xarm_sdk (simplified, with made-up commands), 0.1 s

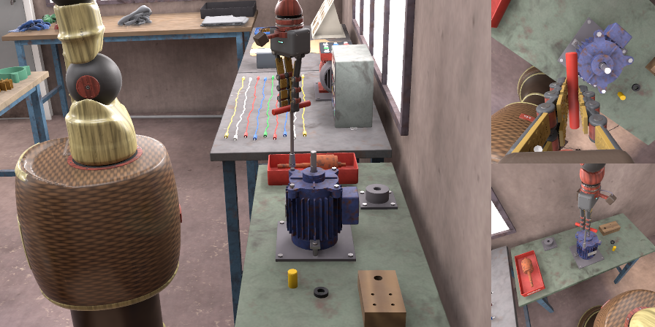R 487 -83 349, 0 0 -100, 42 -91 0, 13. Base. Camera 153 -1464 796, 14 91 -39, 98 -18 -5
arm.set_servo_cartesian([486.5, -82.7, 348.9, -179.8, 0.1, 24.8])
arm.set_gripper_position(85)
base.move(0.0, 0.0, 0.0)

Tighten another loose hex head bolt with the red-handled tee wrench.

arm.set_servo_cartesian([486.2, -82.2, 349.2, -179.8, 0.2, 52.9])
arm.set_gripper_position(0)
base.move(0.2, 0.1, 0.0)
